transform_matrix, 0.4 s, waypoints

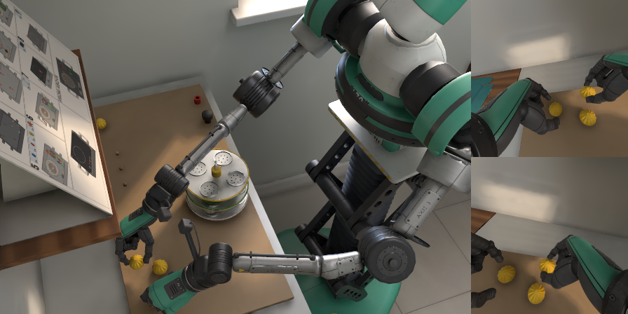R 662 -23 63, 15 40 -91, 94 -34 0, 17, tips 15 25 124, 15 70 125, 6 44 69, -10 41 61, -22 40 55. L 640 81 70, 5 -42 -91, -99 -13 0, 28, tips 15 -17 124, 15 -76 126, 7 -44 74, -10 -41 66, -22 -39 59. Base. Camera 718 609 1152, -29 -57 -77, -89 45 0
right matrix: 0.308 0.940 0.148 0.662 0.852 -0.342 0.397 -0.023 0.424 0.003 -0.906 0.063; gripper: 0.017; thumb: 0.015 0.025 0.124; index: 0.015 0.070 0.125; middle: 0.006 0.044 0.069; ring: -0.010 0.041 0.061; little: -0.022 0.040 0.055
left matrix: 0.114 -0.992 0.054 0.640 -0.900 -0.126 -0.417 0.081 0.420 -0.001 -0.907 0.070; gripper: 0.028; thumb: 0.015 -0.017 0.124; index: 0.015 -0.076 0.126; middle: 0.007 -0.044 0.074; ring: -0.010 -0.041 0.066; little: -0.022 -0.039 0.059
base: 0.000 0.000 0.000

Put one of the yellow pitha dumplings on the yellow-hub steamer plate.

right matrix: -0.011 1.000 -0.005 0.552 0.905 0.012 0.424 -0.096 0.424 0.001 -0.905 0.127; gripper: 0.002; thumb: 0.015 0.029 0.124; index: 0.015 0.065 0.125; ring: -0.010 0.041 0.062; little: -0.021 0.040 0.055
left matrix: 0.114 -0.992 0.055 0.640 -0.901 -0.127 -0.416 0.080 0.420 -0.002 -0.908 0.071; index: 0.015 -0.077 0.125; little: -0.021 -0.039 0.058
